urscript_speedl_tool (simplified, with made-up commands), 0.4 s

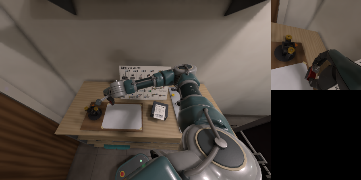R -171 522 345, -3 100 1, -68 -3 73, 36, tips 15 22 124, 24 72 125, 6 72 125, -10 43 56, -22 42 51. Base. Head -29 50. Camera 700, 0 77 64, 100 0 0

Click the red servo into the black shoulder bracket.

speedl(in_tool([0.205, 0.114, -0.001, -0.02, 0.00, 1.20]), a=5)
rq_move(199)
set_thumb([0.000, 0.000, 0.000])
set_index([0.000, 0.000, 0.000])
set_middle([0.000, 0.000, 0.000])
set_ring([0.000, 0.000, 0.000])
set_little([0.000, 0.000, 0.000])
set_base([0.000, 0.000, 0.000])
set_head([0.00, 0.00])
